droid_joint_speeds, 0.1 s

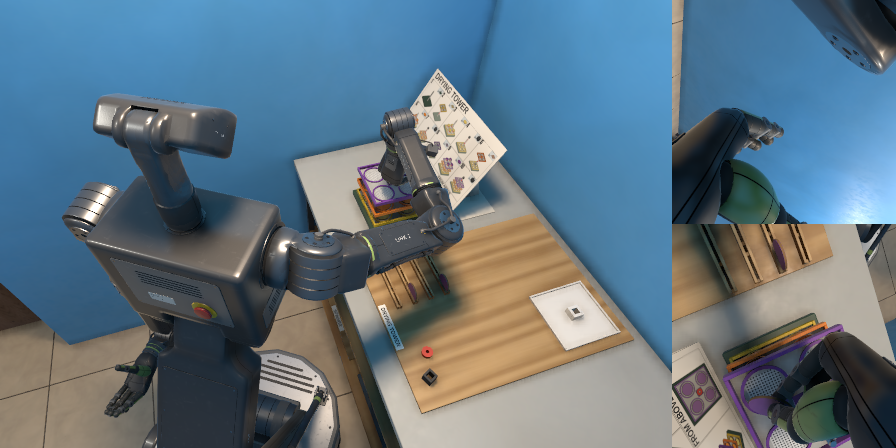R joints 62 41 -51 85 -119 103 58, 560 -313 968, 62 -30 -73, -65 32 -69, 0, tips 15 38 124, 17 51 126, 7 45 63, -10 43 56, -22 42 51. L joints 8 17 -120 26 117 -99 -7, -144 284 701, -64 16 75, 77 15 62, 96, tips 15 12 123, 21 -106 124, 4 -106 125, -13 -107 122, -28 -104 102. Torso joints 458. Base. Camera -364 -386 1854, 61 19 -77, 29 -96 -1

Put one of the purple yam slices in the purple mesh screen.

[-0.05, 0.00, -0.02, -0.07, -0.03, -0.09, -0.05, 1.00, 0.000, 0.000, 0.000, 0.000, 0.000, 0.000, 0.000, 0.000, 0.000, 0.000, 0.000, 0.000, 0.000, 0.000, 0.000, 0.00, 0.00, 0.00, 0.00, 0.00, 0.00, 0.00, 0.00, 0.000, 0.000, 0.000, 0.000, 0.000, 0.000, 0.000, 0.000, 0.000, 0.000, 0.000, 0.000, 0.000, 0.000, 0.000, 0.000, 0.000, 0.000, 0.00]
